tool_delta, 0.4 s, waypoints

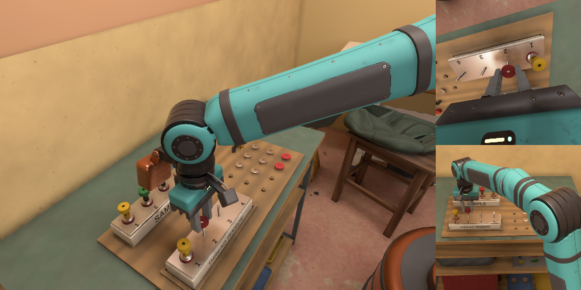R -54 453 351, 0 100 0, -56 0 -83, 29. Camera 1279, -3 59 81, 100 4 0

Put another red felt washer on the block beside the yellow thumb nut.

R500499507500500500472
